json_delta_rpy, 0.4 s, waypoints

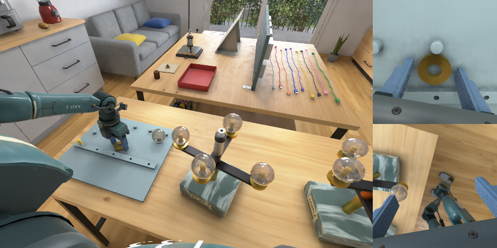R 330 -441 371, -1 -1 -100, -78 -62 1, 110. L 410 509 22, 0 0 -100, -6 -100 0, 60. Base. Head 28 42. Camera 103 39 577, 66 35 -67, 47 -88 0

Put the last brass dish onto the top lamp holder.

{"left": {"position": {"x": 0.1, "y": 0.0, "z": -0.1}, "grip": 0.36}, "base": {"forward": 0.2, "left": 0.1, "turn_left": 0.0}}
